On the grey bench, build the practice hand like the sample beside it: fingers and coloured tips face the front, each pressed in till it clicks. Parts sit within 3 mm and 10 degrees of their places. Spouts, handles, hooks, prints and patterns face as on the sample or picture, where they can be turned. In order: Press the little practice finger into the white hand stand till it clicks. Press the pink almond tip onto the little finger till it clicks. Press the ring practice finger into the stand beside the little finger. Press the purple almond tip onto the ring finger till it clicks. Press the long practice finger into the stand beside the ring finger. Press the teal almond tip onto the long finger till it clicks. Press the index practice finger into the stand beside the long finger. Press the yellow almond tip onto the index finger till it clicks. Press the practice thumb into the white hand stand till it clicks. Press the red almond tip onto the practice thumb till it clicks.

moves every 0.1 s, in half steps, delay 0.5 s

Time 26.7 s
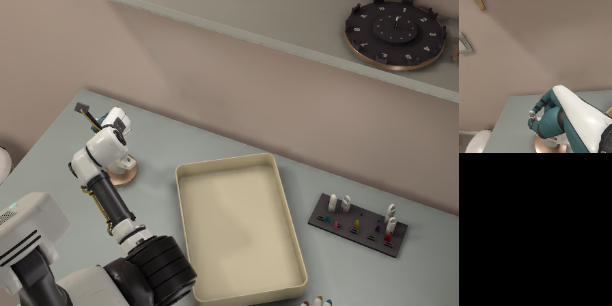C551 R413818533440567544560501580002t515536624i516560625m507545563r490543556l478542551e459812420

hold
R498498496
hold
R500496496
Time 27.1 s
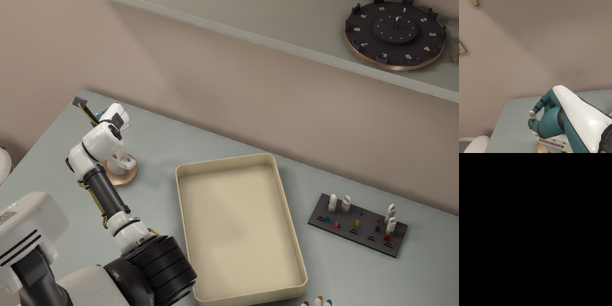C551 R413819537442567546563501578002t515536624i516560625m507545563r490543556l478542551e455809424

hold
R500496496
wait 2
R498498496502502499500
R498500496504502498500
R500502496504502498500
R500504496
R498506496
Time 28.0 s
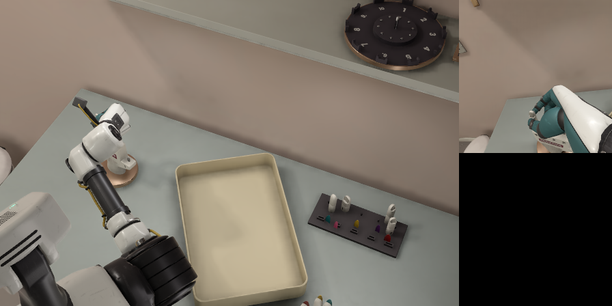C551 R413820537442567546563501578002t515536624i516560625m507545563r490543556l478542551e455810424

R498508496
R499508498
R501510497
R501508497
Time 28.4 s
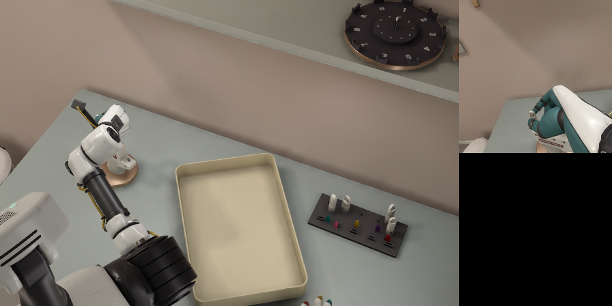C551 R413821537443567548564499577002t515536624i516560625m507545563r490543556l478542551e455810423

R500504496
hold
hold
hold
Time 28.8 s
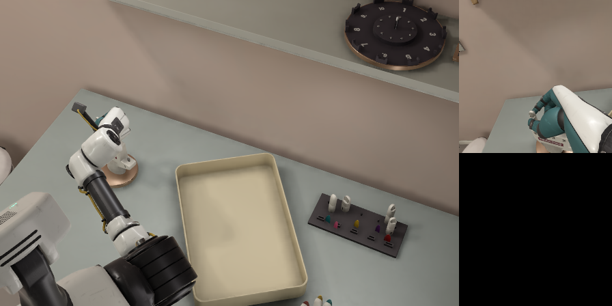C551 R412823537443567548564499577002t515536624i516560625m507545563r490543556l478542551e455810422

R499506498t501513496i503486495
R501512497t502523491i504477490m499499501r500500501l501499501
R500518496t503530486i506470484
R500520496r499500500
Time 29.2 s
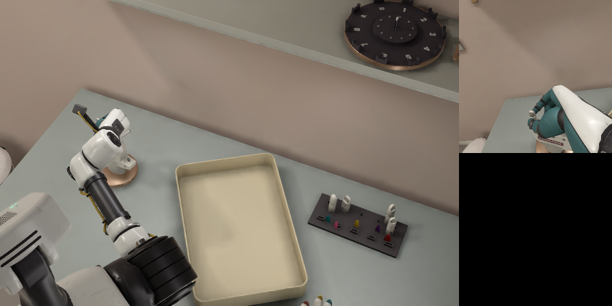C551 R413824537443567548564499577002t515536624i516559625m507545563r490543556l478542551e455811422

R501520497t502530486i503469484m500500499l500501499
R499522498i505470484
hold
hold
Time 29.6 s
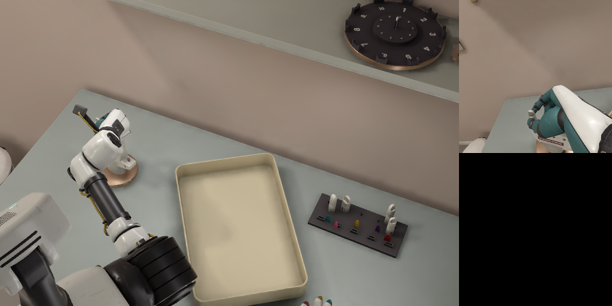C551 R413824537443566549564498577000t517536624i519559625m506545564r490543557l478541552e455811422

R496508497497500499500t501516494i502484494
R500498496500500500500t499500500i499500500
R498496496t500498500i500502500
R501494497t500496500i500503500
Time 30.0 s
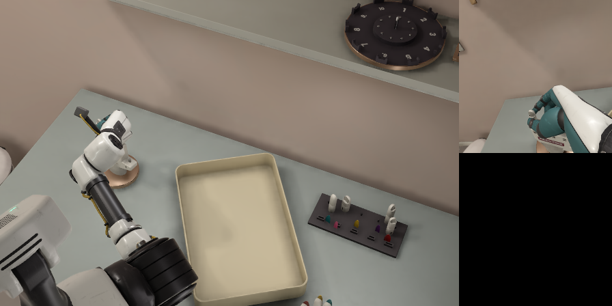C551 R413825536443566549564498577000t517536624i517558625m506545563r489543556l478542551e456811422

R512488493499500498500t500493500i500505500m500500502r500500502l500499502
R530482488500502496500t499497500i499501500m500499505r500499504l500498503
R561488483499504494500t499500500i499499500m500499507r500499504l500499503
R586502479497504490500m500499506r500501504l501499504
R601510473495504487500m500500505r500501503l500500503
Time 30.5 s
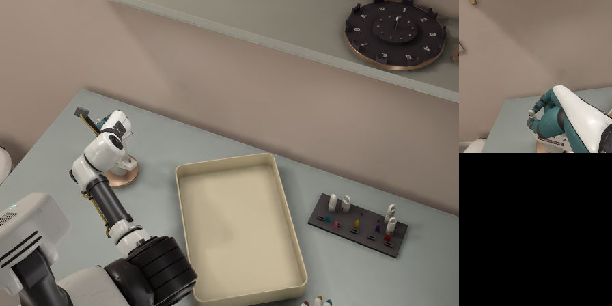C551 R413824536443565549564498577003t516534624i517560625m506545563r489543556l478542551e456811421

R606514470494504485500m500500502r500500502l500500502
R605514466492502481500m500500502r500500502l500500502
R603514463490500478500i499500500m500500502r500500501
R600512458486498474500r500499501l501500501
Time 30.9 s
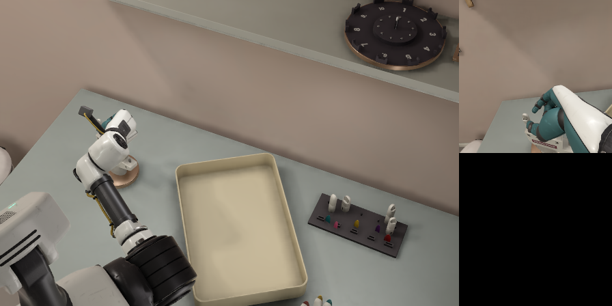C551 R419823535445567550565497576008t516530624i516563625m506543568r490542560l478541554e461813420

R601514455483498468500r500499501l501500501
R600512458480496463500
R599514460476496460500r500499501l500499501
R597514466475498457500
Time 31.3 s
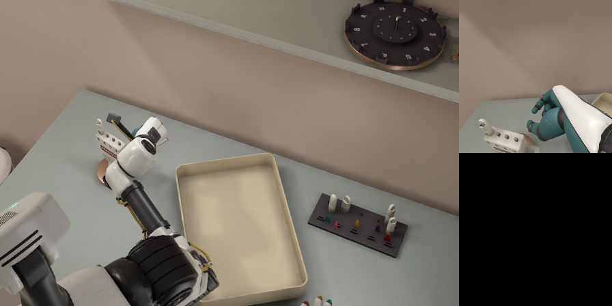C551 R441826529453574548566493575006t515531624i516562625m506543572r490542563l478540557e480814417

R598514467471500454500r500499501
R598512467471502454500l501500500
R599510469469502455500
R601510468468504458500
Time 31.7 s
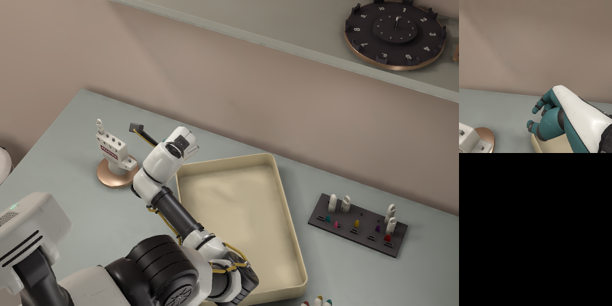C551 R462830521470587538563488577006t515531624i515562625m506543574r490541565l478540559e500810414

R601510468469506460500
R603510467470506462500
R602510466472506465500
R602512466475506470500
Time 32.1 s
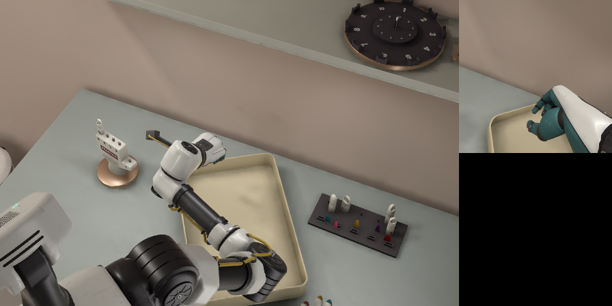C551 R484834513498598520558485580006t515531624i515562625m506543574r490540566l478539559e513802415

R601514464478506471500
R603518463482506475500
R603522463484506479500
R601524464488504482500
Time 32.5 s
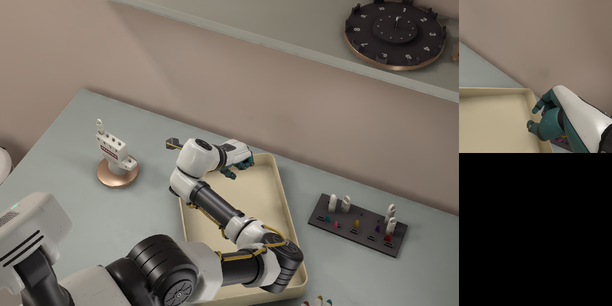C551 R506837506526597499556486582006t515531624i515562625m506543574r490540566l479539559e521795417

R601526464491502484500
R600528462496500488500
R598530458498500492500
R587530460498500496500
